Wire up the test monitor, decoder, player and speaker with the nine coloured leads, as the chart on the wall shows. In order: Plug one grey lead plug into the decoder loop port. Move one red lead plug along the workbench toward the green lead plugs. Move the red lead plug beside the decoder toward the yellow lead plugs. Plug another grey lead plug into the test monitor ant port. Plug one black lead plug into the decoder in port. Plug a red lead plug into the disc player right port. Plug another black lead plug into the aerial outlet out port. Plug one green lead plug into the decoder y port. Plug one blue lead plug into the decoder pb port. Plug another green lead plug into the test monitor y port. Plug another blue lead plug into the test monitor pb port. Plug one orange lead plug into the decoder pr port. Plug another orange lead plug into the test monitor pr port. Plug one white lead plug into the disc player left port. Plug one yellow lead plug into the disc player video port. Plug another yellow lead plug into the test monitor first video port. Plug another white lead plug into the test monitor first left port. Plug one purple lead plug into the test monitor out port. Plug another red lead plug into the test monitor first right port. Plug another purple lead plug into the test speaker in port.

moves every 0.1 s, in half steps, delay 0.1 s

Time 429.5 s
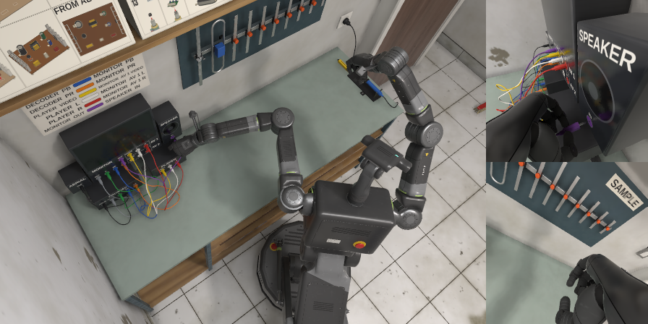C564 R623768475500600500461500592008t518531606i518564608m507543574r490540566l478539560e681771418 L450866453472586541582500557001t519465606i519443608m507455564r490457556l478459552e563819456

L496500504
L496498504
L496496504
L496494504
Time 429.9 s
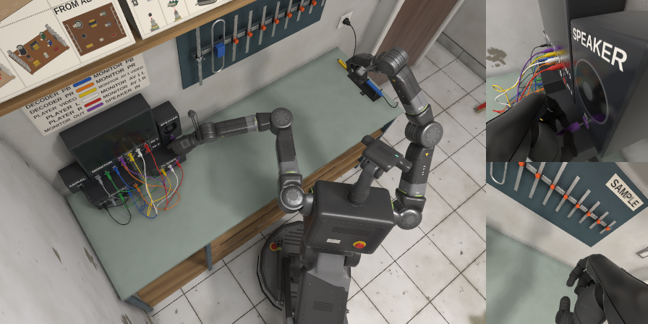C564 R623768475500600500461500592008t518531606i518564608m507543574r490540566l478539560e681771418 L449867454472587541583500556001t519465606i519443608m507455564r490457556l478459552e562820456

hold
hold
L500496500t501495498
Lt502494498i501506497m500500499
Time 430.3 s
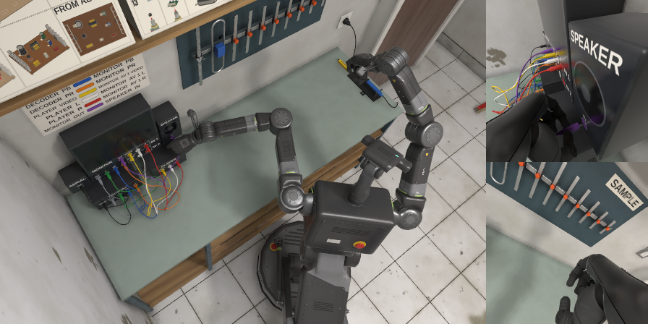C564 R623768475500600500461500592008t518531606i518564608m507543574r490540566l478539560e681771418 L449866454472587541583500556001t518465606i519443608m507455564r490457556l478459552e561820456

Lt502493497i501507496l501499499
L500496502t503488495i502512493m500500501r500500501l501500500
L498494506t503482490i503517488
L495494510t503479488i504519487m500500501
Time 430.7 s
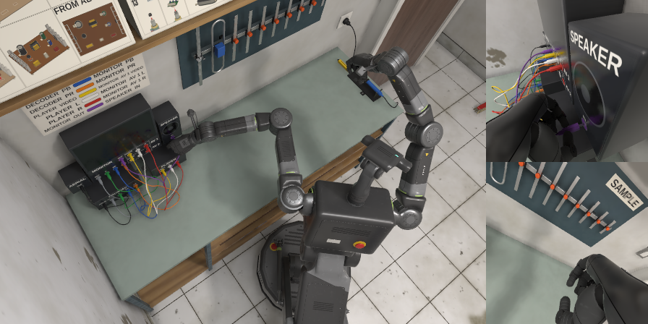C564 R623768475500600500461500592008t518531606i518564608m507543574r490540566l478539560e681771418 L449866455472587541583500556000t518464606i519443608m507455564r490457556l478458551e561820456

L493494517t504479488m500500499
L493496519i504519486r500500499e498502500
L496494522500502502500t505480488l500499499e496500500
L494496523i505520485
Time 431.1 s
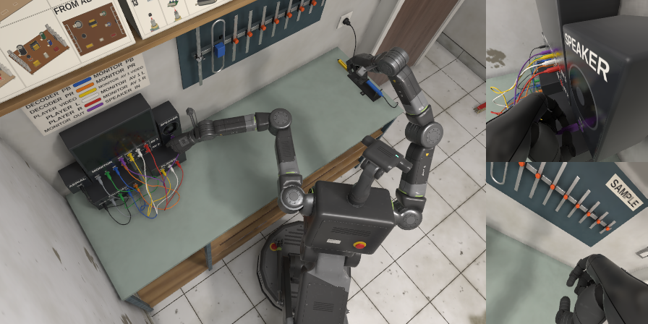C564 R623768475500600500461500592008t518531606i518564608m507543574r490540566l478539560e681771418 L448866456472587541582500557000t516464606i518443608m507455563r490457556l478459551e560820456

L494496525
L495496520
Lt504480487i505520486
L495496518
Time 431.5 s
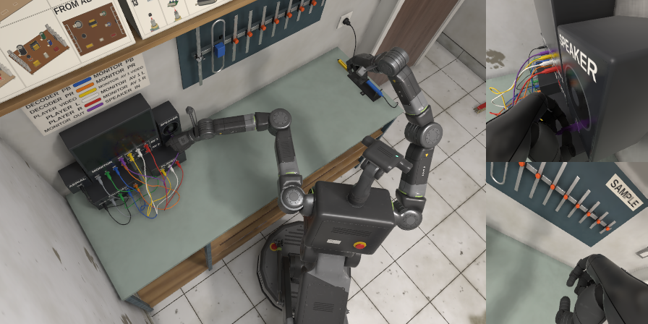C564 R623768475500600500461500592008t518531606i518564608m507543574r490540566l478539560e680771418 L447866457471587541582501557000t516463606i518443608m507455563r490457556l478458551e560820456

hold
hold
L500496506500500500500
L502496498
L504496496
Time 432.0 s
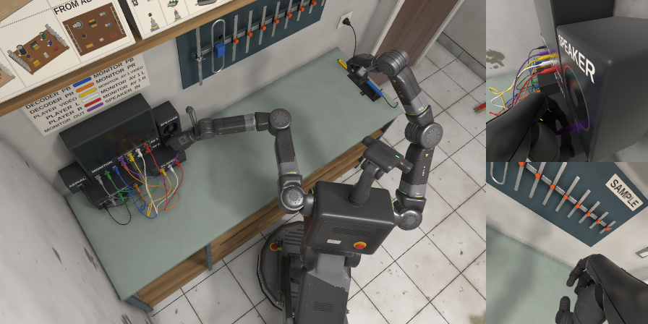C564 R623768475500600500461500592008t518531606i518564608m507543574r490540566l478539560e680771418 L447866458471587541582501557000t515463605i518443608m507455563r490457556l478458551e560821456

L504496496500500500500t504485491i504516489
Lt501495497i501506497
Lt499500500i500499500
Lt499501500
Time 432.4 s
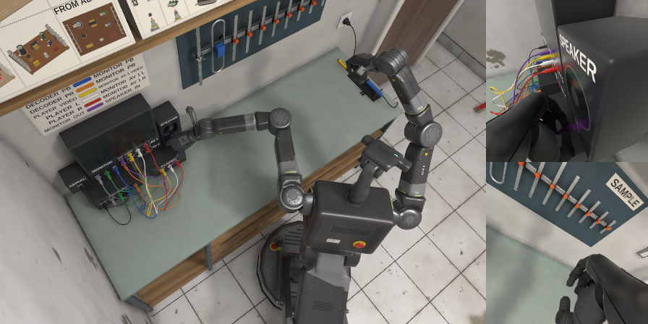C564 R623768475500600500461500592008t518531606i518564608m507543574r490540566l478539560e680771418 L447866457471587541582501557000t516463606i518443608m507455563r490457556l478458551e560820456

Lt500502500i500498500
Lt500503500i500498500
Lt500506500i499493499m500500502r500501502l500501501
Lt501507501i499493499m500501505r500503503
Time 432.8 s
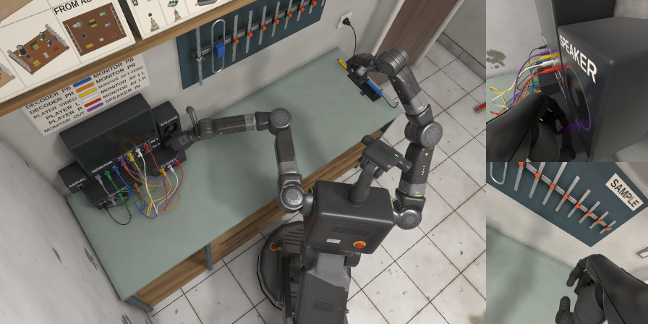C564 R623768475500600500461500592008t518531606i518564608m507543574r490540566l478539560e681771418 L447866457471587541582501557004t515466606i518440609m507455563r490457556l478458551e560820456

Lt502504500m500500506r500502506l501502505
Lt502501501i500499500m499500506r500501504l501501503
Lt501500500m499500506r500500503l501501506
Lr500500502l500501504
